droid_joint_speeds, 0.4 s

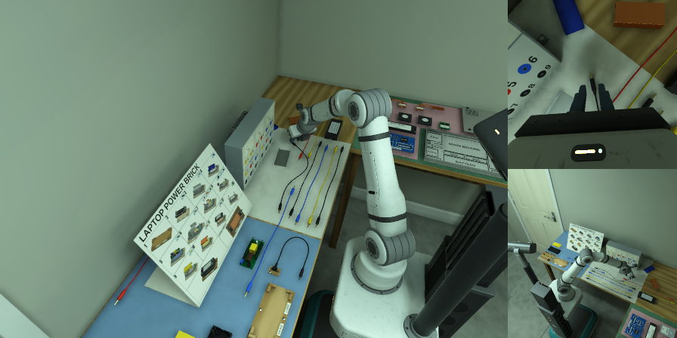R joints 50 31 101 6 19 -8, 480 -497 42, 34 -36 -87, -73 -68 0, 23. Torso joints 411. Base. Camera 225 673 965, 27 -68 -68, -94 -35 -1

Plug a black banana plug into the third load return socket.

[0.03, 0.06, -0.04, 0.29, 0.00, -0.45, 0.79, 0.000, 0.000, 0.000, 0.000]
